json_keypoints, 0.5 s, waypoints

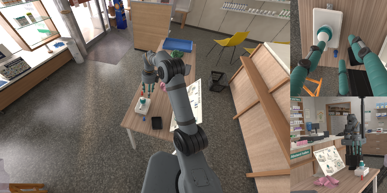R 561 329 225, -1 0 -100, 76 -64 0, 58. Base. Camera 13 192 863, 61 18 -77, 29 -96 0
{"arm": {"points": [561.8, 329.7, 345.1, 531.0, 354.5, 225.3, 590.9, 304.1, 225.0]}, "base": [0.0, 0.0, 0.000]}

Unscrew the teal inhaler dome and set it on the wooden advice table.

{"arm": {"points": [557.4, 379.0, 327.8, 529.6, 406.6, 207.8, 585.4, 351.6, 207.8]}, "base": [-0.1, 0.0, 0.000]}
